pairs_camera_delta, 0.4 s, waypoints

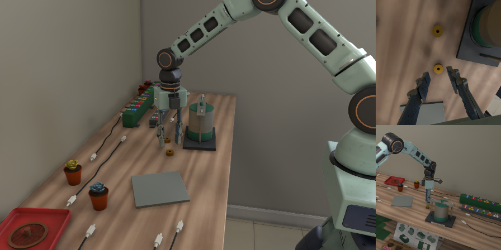R -62 49 1073, -3 92 40, 92 -13 38, 46. Base. Camera 1391, 3 -91 -40

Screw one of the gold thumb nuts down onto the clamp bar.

position x=-1 y=+32 z=+16 rotation rx=-0.1 ry=+0.0 rz=+0.3 | base forward=+0 left=+0 turn_left=+0.0
